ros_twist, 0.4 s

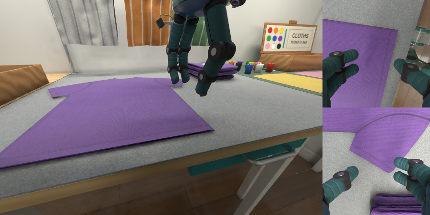R 622 -210 868, -1 -1 -100, 100 6 -1, 49, tips 0 -34 145, 12 32 146, -12 32 146. L 357 -121 869, 0 0 -100, -100 -7 0, 49, tips 0 34 146, 12 -33 147, -12 -33 147. Base. Head -15 28. Camera 181 -24 918, 85 -23 -47, -26 -97 0

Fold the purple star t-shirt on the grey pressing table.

right_twist: {linear: {x: 0.012, y: -0.003, z: -0.015}, angular: {x: 0.00, y: 0.01, z: -0.15}}
right_gripper: {position: 0.050}
right_thumb: {thumb_x: 0.000, thumb_y: 0.000, thumb_z: 0.000}
right_index: {index_x: 0.000, index_y: 0.000, index_z: 0.000}
right_middle: {middle_x: 0.000, middle_y: 0.000, middle_z: 0.000}
left_twist: {linear: {x: -0.007, y: -0.035, z: -0.015}, angular: {x: 0.00, y: -0.02, z: -0.16}}
left_gripper: {position: 0.050}
left_thumb: {thumb_x: 0.000, thumb_y: 0.000, thumb_z: 0.000}
left_index: {index_x: 0.000, index_y: 0.000, index_z: 0.000}
left_middle: {middle_x: 0.000, middle_y: 0.000, middle_z: 0.000}
cmd_vel: {linear: {x: 0.000, y: 0.000}, angular: {z: 0.000}}
head: {pan: 0.00, tilt: 0.00}
